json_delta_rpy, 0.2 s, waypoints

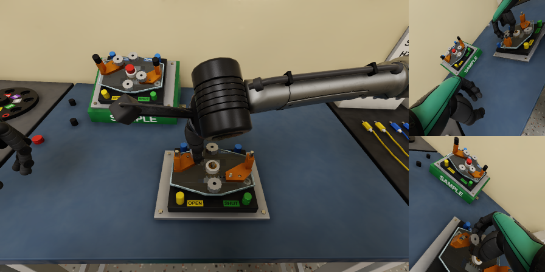R 442 -97 78, 3 -1 -100, 98 -20 3, 24, tips 14 27 125, 24 66 125, 6 66 125, -10 41 57, -22 42 51. L 428 205 109, 0 0 -100, -77 64 0, 21, tips 15 -28 125, 24 -65 126, 6 -64 126, -10 -40 66, -22 -39 60. Base. Head -16 32. Camera 176 -23 379, 69 -23 -69, -26 -96 6

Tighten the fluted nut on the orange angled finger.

{"right": {"position": {"x": -0.4, "y": -1.9, "z": -0.1}, "rotation": {"roll": 0.2, "pitch": 0.4, "yaw": 28.0}, "grip": 0.31, "thumb": {"thumb_x": 0.0, "thumb_y": -3.0, "thumb_z": 0.0}, "index": {"index_x": 0.0, "index_y": 4.0, "index_z": 0.0}, "middle": {"middle_x": 0.0, "middle_y": 4.0, "middle_z": 0.0}, "ring": {"ring_x": -0.1, "ring_y": 0.0, "ring_z": 0.3}, "little": {"little_x": 0.4, "little_y": 0.0, "little_z": -0.2}}, "left": {"position": {"x": -0.3, "y": -0.7, "z": 0.3}, "rotation": {"roll": 0.1, "pitch": 0.0, "yaw": 0.0}, "thumb": {"thumb_x": 0.0, "thumb_y": 0.5, "thumb_z": 0.0}, "ring": {"ring_x": -0.1, "ring_y": -0.2, "ring_z": -0.6}, "little": {"little_x": 0.2, "little_y": 0.0, "little_z": 0.1}}, "head": {"pan": -0.2, "tilt": -0.1}}
